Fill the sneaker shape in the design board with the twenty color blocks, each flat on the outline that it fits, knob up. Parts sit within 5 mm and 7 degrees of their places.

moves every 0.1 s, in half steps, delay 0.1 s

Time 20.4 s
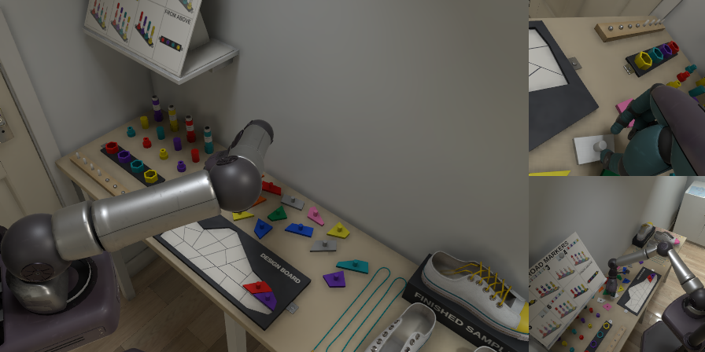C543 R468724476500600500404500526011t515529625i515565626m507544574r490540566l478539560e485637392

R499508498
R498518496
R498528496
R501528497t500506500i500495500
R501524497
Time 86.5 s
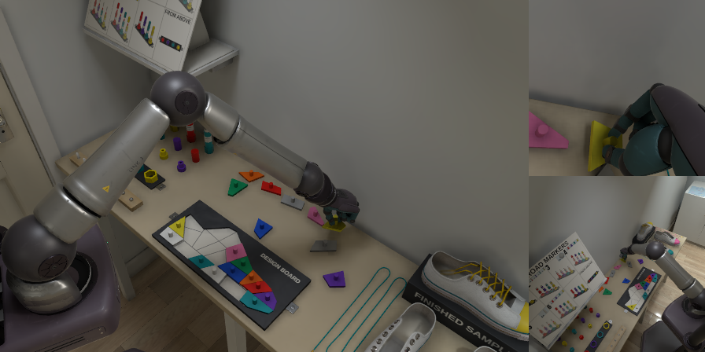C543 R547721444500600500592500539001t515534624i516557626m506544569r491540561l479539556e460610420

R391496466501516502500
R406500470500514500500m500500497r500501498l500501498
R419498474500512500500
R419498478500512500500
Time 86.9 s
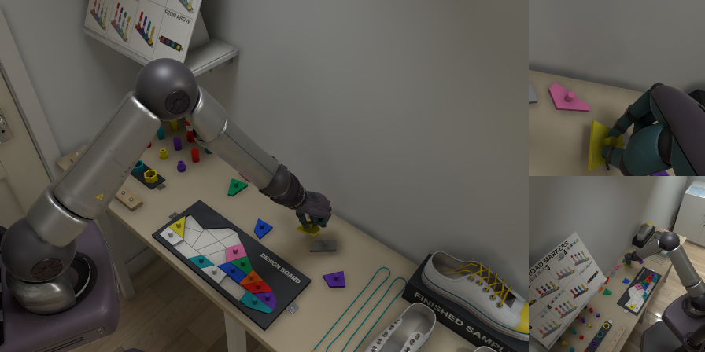C543 R529719439500600500595500530001t515534624i516557626m506544566r490540559l479540554e459596404

R400498475500514500500m500501499r499501499l500501499
R377500466500518500500
R360500459501522502500
R355500458499522503500
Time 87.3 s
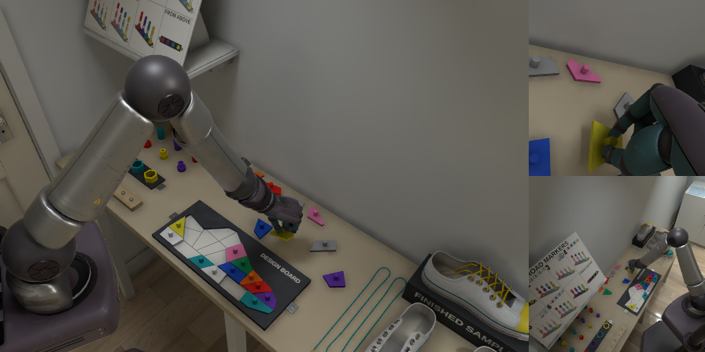C543 R510719434501600500598499520001t515534624i516557626m507545565r490541558l478541552e458590395

R353500458499522503500
R355502458498522501500
R368510462500522500500
R386522466500518500500
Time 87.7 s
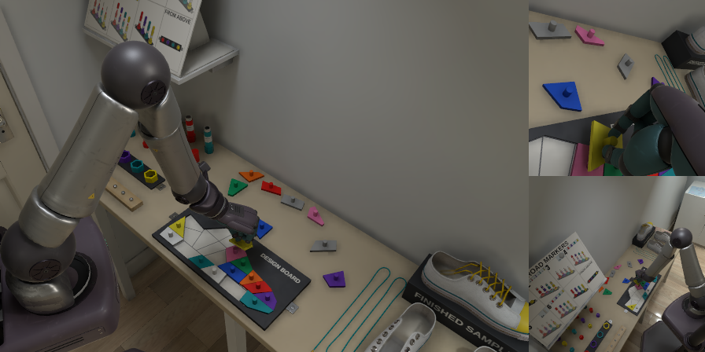C543 R483719427500600500600500506001t515534624i516557626m507545565r490541558l478541552e451584396

R420532476498512501500
R452534484499508503500
R478524491
R491512496
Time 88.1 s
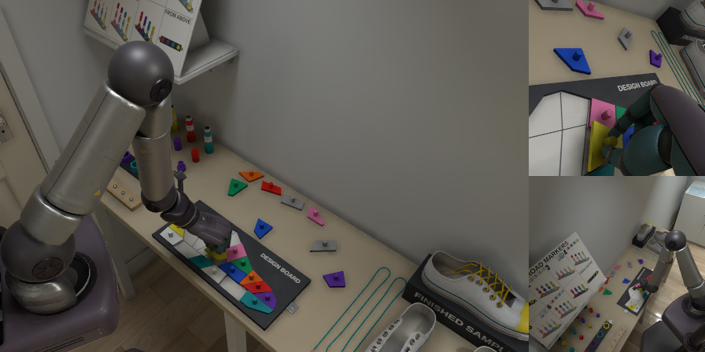C543 R470725423500600500600500499001t515534624i516557626m507545565r490541558l478541552e451587402

hold
hold
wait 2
R501506497
R501514497
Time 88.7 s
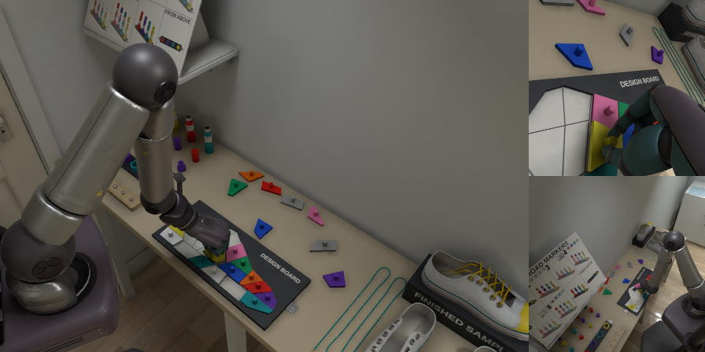C543 R469726423500600500600500498001t515534624i516557626m507545565r490541558l478541552e452589403

R502518495
R503514492t501506498i501494498r500501500
R502508490t500502499i500498499
Rt500499500i500501500r500499500
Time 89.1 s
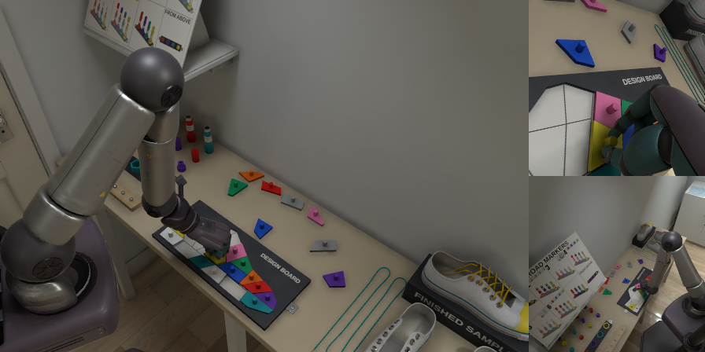C543 R470728423500600500600500498002t515534624i516557626m507545565r490541558l478541552e455591404

Rt500497500i500503500r500499500
R499496498t500495500i499505500
R499478498t500494500i499508500m500500502r500500503l500498502
R503456501t500497500i499505500m500499507r500499504l501498503
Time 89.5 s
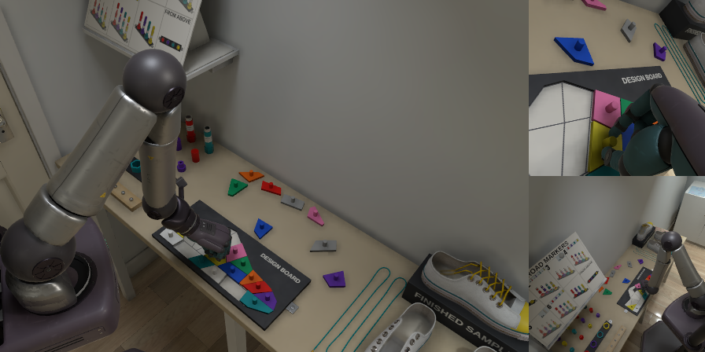C543 R470729422500600500600500498006t515531624i516560626m507545565r490541558l478541552e455592404

R516432514l501498503
R534424532t500501500m500501504r500500502l501500504
R560440559500502500500m500500502r500500502
R582468582500504500500m500500502r500500502l500500503
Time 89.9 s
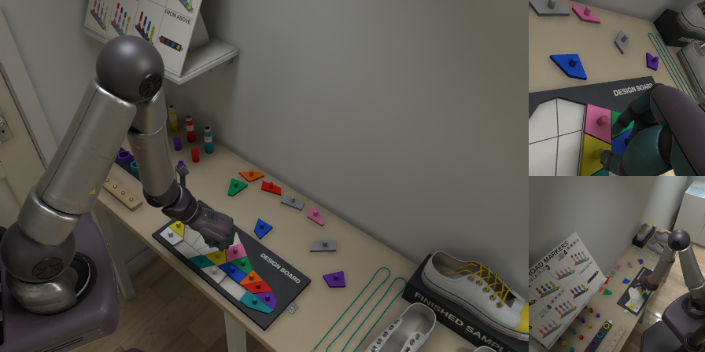C543 R473719425500600500600500498011t515528624i515565626m507544571r490540562l479539556e447582399

R599488597500504500500r500500502e529528521
R607498605500504500500m499500502r500500502e543542527
R608498606502504499500r500500502l500500501e549552529
R608498606502504499500
